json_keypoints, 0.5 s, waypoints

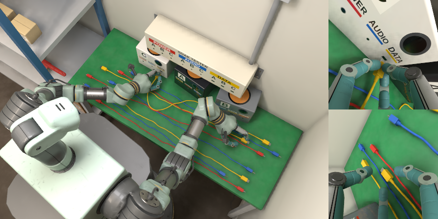R 552 -287 47, 16 -72 -67, -14 66 -74, 44, tips 0 -30 146, 26 15 147, -26 15 147. L 561 187 55, 88 -7 -48, 48 -3 88, 7, tips 0 6 145, 14 -5 145, -13 -5 145. Base. Camera 60 -323 1372, 27 26 -93, 63 -77 -3
{"right": {"points": [533.1, -200.0, 128.0, 556.8, -307.9, 71.2, 547.8, -265.9, 23.7], "thumb": [0.0, -29.9, 146.4], "index": [26.1, 15.2, 146.8], "middle": [-26.1, 15.2, 146.8]}, "left": {"points": [455.5, 196.2, 112.0, 567.0, 186.9, 66.8, 554.0, 187.8, 42.7], "thumb": [0.0, 5.8, 145.1], "index": [13.9, -5.3, 145.1], "middle": [-13.4, -5.3, 144.8]}, "base": [0.0, 0.0, 0.000]}

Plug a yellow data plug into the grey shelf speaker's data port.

{"right": {"points": [532.8, -200.8, 127.7, 556.5, -308.7, 71.0, 547.4, -266.5, 23.4], "thumb": [0.0, -30.0, 146.4], "index": [25.9, 15.6, 146.1], "middle": [-25.9, 15.6, 146.1]}, "left": {"points": [464.1, 198.4, 111.8, 574.0, 189.0, 63.5, 564.5, 189.6, 46.0], "thumb": [0.0, 2.3, 142.8], "index": [-1.9, -1.4, 136.4], "middle": [-0.6, -1.0, 138.3]}, "base": [0.7, 0.2, 0.000]}
